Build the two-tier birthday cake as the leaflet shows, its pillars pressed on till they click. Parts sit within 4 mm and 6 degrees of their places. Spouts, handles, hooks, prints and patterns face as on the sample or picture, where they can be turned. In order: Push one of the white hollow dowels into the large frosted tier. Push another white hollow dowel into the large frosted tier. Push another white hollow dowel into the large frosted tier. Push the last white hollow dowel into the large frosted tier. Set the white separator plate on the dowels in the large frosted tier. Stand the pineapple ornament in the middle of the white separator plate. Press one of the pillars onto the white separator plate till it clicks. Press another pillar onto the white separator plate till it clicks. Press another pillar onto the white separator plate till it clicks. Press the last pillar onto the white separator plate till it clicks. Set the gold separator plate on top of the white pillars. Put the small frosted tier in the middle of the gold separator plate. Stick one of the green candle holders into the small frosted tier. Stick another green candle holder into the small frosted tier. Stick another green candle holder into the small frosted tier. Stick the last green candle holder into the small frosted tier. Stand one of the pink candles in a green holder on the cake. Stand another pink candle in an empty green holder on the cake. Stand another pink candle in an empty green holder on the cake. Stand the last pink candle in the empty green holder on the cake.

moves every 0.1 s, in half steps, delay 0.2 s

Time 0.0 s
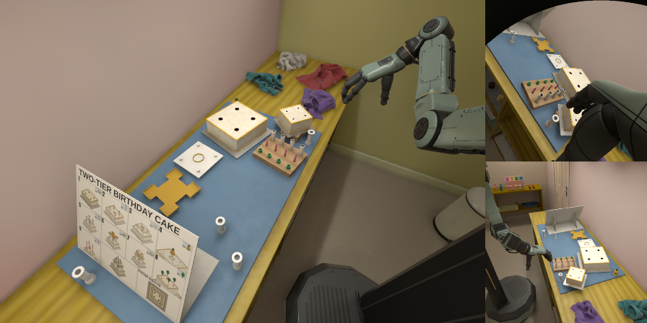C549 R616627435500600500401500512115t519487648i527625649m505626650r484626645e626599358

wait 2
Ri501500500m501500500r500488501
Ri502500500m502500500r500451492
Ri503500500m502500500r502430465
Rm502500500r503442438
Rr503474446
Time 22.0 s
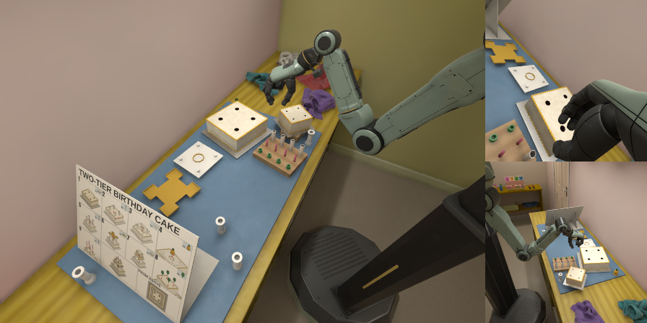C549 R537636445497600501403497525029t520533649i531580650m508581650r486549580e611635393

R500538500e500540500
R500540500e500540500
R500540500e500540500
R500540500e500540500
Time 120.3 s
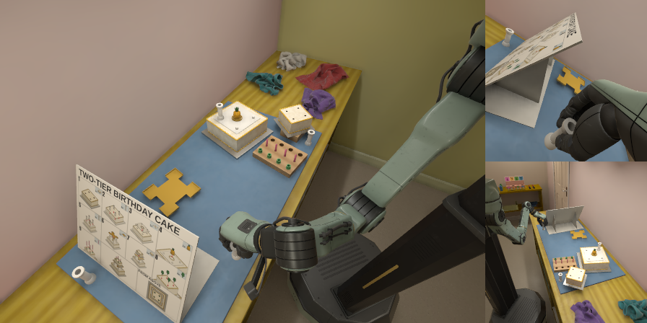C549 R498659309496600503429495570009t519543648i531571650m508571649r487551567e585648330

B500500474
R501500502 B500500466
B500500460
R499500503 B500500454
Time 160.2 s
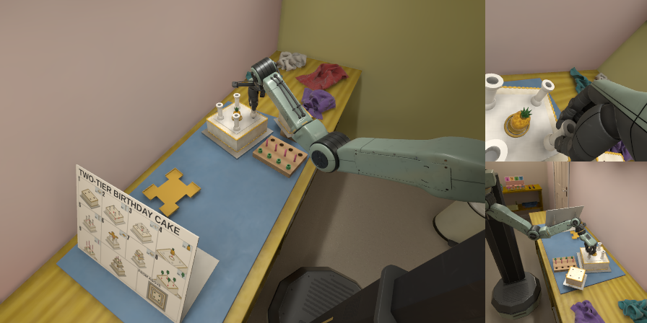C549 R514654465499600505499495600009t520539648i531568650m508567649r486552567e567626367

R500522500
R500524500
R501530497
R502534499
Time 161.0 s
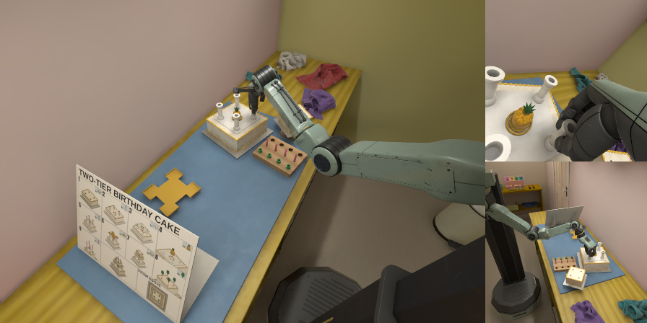C549 R514658466498600507499493600009t519539648i531568650m508567649r486552567e568628366

R502528499
R501518497
R502508499
R502500499
R502496499
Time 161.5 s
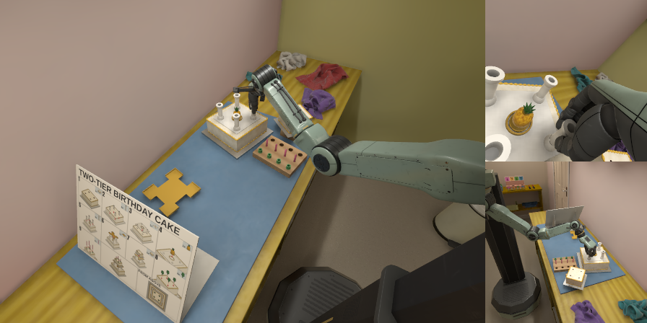C549 R514658466498600506499494600009t519539648i531568650m508567649r486552567e568628366

R502492499
R500492500
hold
hold
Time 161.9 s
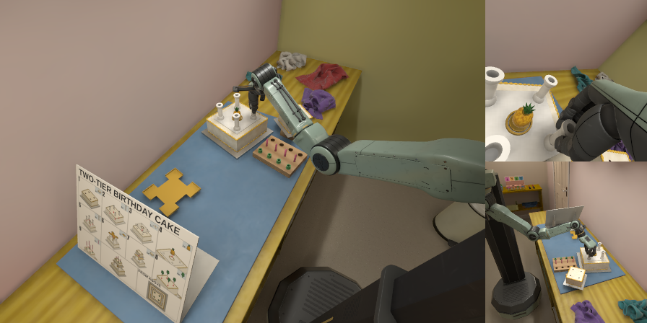C549 R514658466499600505499495600009t519539648i531568650m508567649r486552567e568628366

hold
R502500499t501514496i499492497m499493497
R502502499t501500500i500499500m500499500
R502504499t500499500i500501500m500501500
R500504500
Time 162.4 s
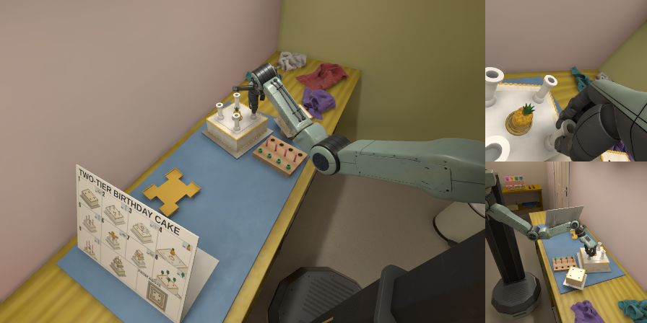C549 R514657466499600505499495600010t519539648i531568650m508568649r486552567e568627366

Rt500500499i499501500m500501500
R499500498i499501500m500501500
R500498500t500496500i500505500m500506500r500500501
R500494500t500492501i500513500m500513500r500498505
R500478500t500489501i500514500m500515500r500499506
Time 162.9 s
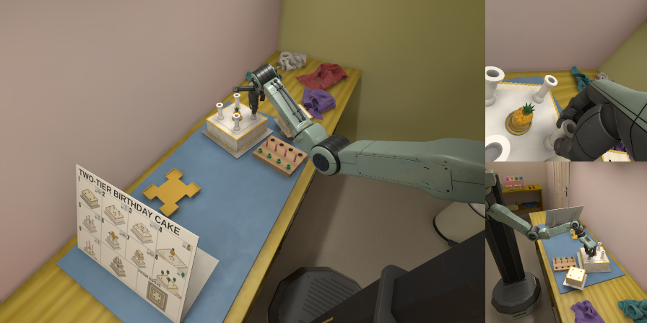C549 R514658466499600505499495600015t520536648i530571650m508570650r486552568e568628366

R500462500t500489500i500512499m500512500r500499506
R499452498500498500500t500490500i500509500m500510500r500499506
R499450496498494501500t500490500i500509500m500509500r500498505
R491456488497488499500t500489500i500510500m500510500r500498504
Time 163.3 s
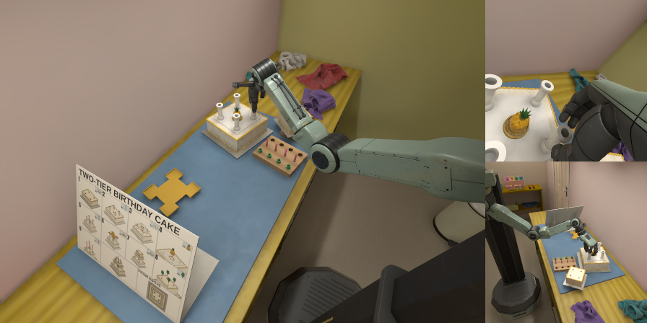C549 R514653466499600505499495600040t519526649i531585650m508585650r487551574e567626367

R481468477499484498500t500489500i500511500m500511500r500499502
R458476456500478500500t500489500i500511500m500511500
R440482435499476498500t500489500i500511500m500511500
R427488422499476498500t500489500i500510500m500510500
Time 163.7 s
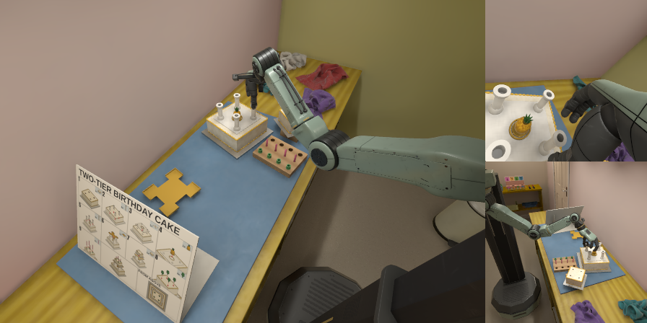C549 R511643462498600505489495599070t519511649i531600650m508600650r487548579e566624367

R426498419498478501500t500489500i500510500m500510500
R426506421498480501500t500489500i500510500m500511500
R427510422497482499500t500490499m500511500
R427516422497484499500t500493499i500510499m500511500
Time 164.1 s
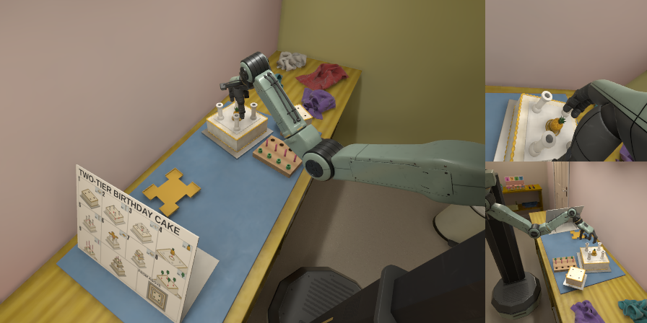C549 R495642445498600504471495596098t519496649i531613650m508613650r487548579e561627361

R426520421498484501500
R426522421500484500500
R429524422500486500500
R429530424498486501500
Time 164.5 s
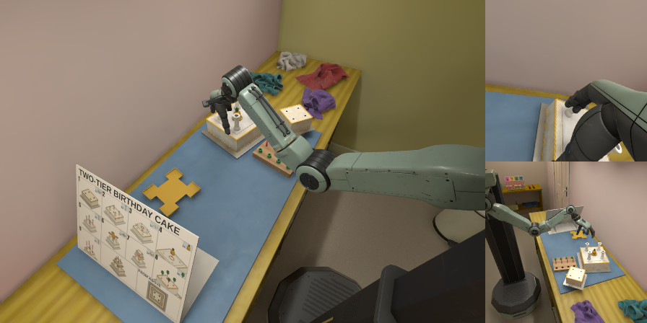C549 R481645429499600503461497592115t519488648i531625649m508625650r487548579e555629352

R430534425498484501500
R430536425498484501500
R432540425500484500500
R433542427500484500500
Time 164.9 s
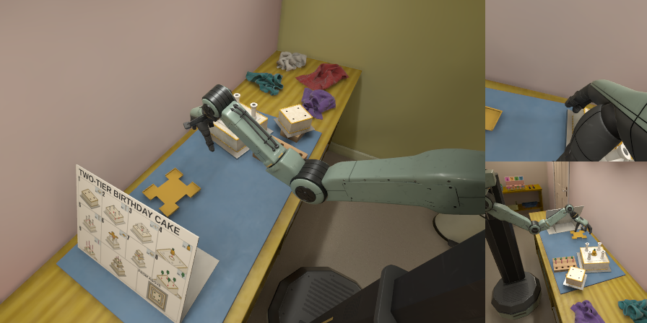C549 R463652410499600503449497586115t519487648i531625649m508626650r487548579e550630344

R433546429498484501500
R436550430499484503500
R437554432501482502500
R441558437500482500500
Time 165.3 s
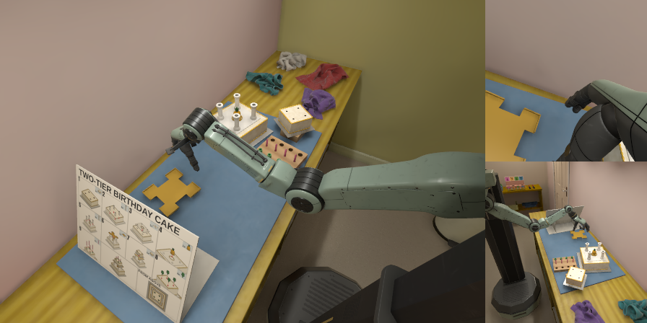C549 R450661396499600502440498580115t519487648i531625649m508626650r487548579e545630336

R447560443498482501500
R461554457499484503500
R474544471499488503500
R486530484501492502500
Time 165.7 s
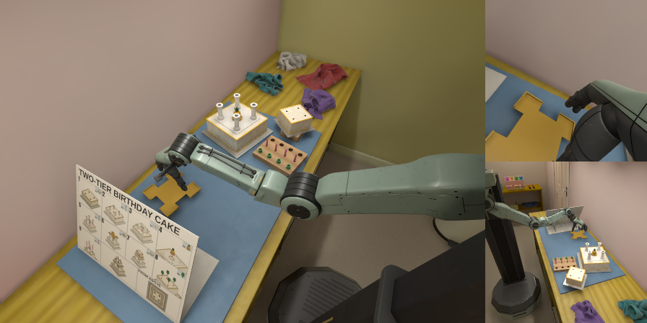C549 R435675380499600501428499570115t519487648i531625649m508626650r487548579e541628330

R491516493501494502500
R497508497
hold
hold
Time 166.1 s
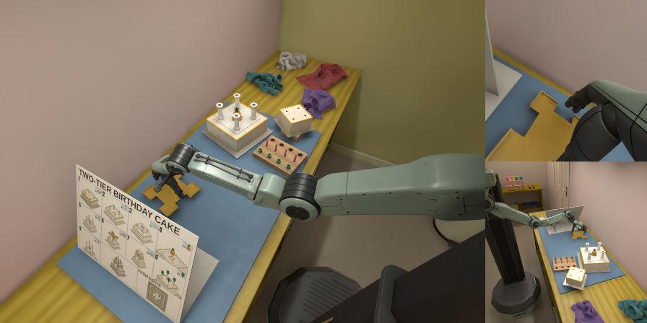C549 R432681377499600501424498565115t519487648i531625649m508626650r487548579e539627329

hold
R501512502
R501524502
R500532500
R500534500
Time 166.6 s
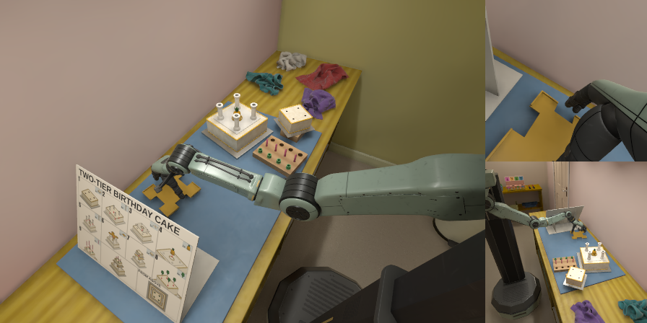C549 R432682377498600501425498566115t519487648i531625649m508626650r487548579e540627329

R500526500
R500516500
hold
R502502499
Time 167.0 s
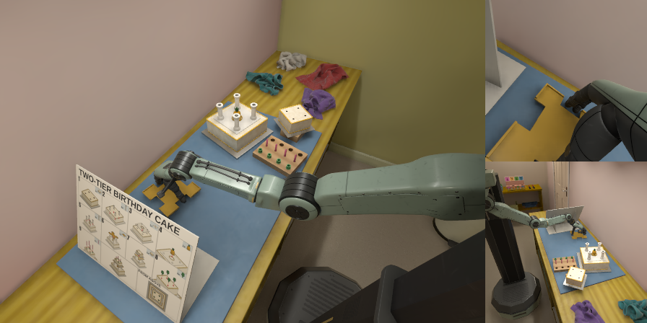C549 R432689377499600501425498566115t519487648i531625649m508626650r487548579e539627329

hold
hold
Rt500505501i500498501m500498500
Rt500509501i500495501m500495500
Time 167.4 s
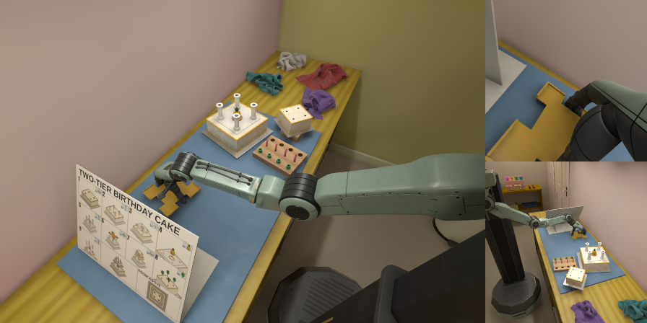C549 R432690377498600501425498566115t519487648i531625649m508626650r487548579e539627329

hold
Rt500505500m500495500
Rt500500501i500504499m500495500
Rm500495500
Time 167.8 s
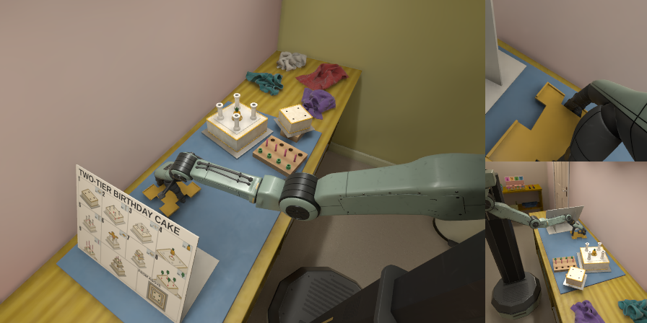C549 R432690377498600501425498566108t519493648i531619651m508621650r487548579e539627329

Rm500495500
Rt500504501i500501500m500499500
Rt500513502i500495501m500496500r500500498
Rt500520502i500492502m500492500r500500496
